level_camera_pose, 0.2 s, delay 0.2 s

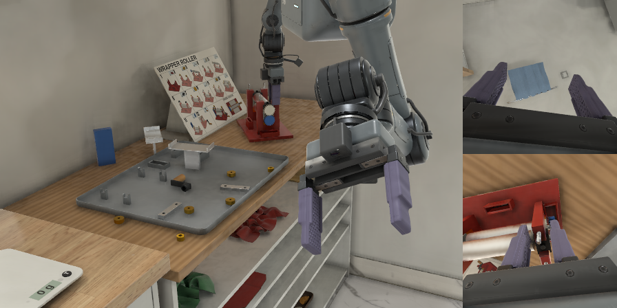R 132 515 1882, 1 100 0, 17 0 -99, 32. L 120 291 524, -11 54 -84, 81 -44 -39, 94. Base. Camera 1499, -1 35 94, 100 4 0
R533629720501600500517500401032 L530573381489554416581456461094 B500500500

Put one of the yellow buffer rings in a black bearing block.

R533626720
